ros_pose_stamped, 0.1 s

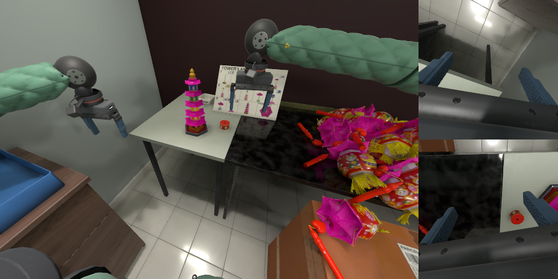R 639 -57 236, 0 0 -100, 0 100 0, 110. L 510 452 159, 0 0 -100, 0 100 0, 110. Camera 144 16 476, 76 11 -64, 15 -99 0
right_pose: {position: {x: 0.6390, y: -0.0569, z: 0.2359}, orientation: {x: -0.001, y: -1.000, z: 0.001, w: 0.000}}
right_gripper: {position: 0.1100}
left_pose: {position: {x: 0.5097, y: 0.4516, z: 0.1589}, orientation: {x: 0.000, y: -1.000, z: 0.000, w: 0.001}}
left_gripper: {position: 0.1100}

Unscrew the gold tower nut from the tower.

right_pose: {position: {x: 0.6392, y: -0.0570, z: 0.2356}, orientation: {x: -0.001, y: -1.000, z: 0.001, w: 0.000}}
right_gripper: {position: 0.0740}
left_gripper: {position: 0.0700}
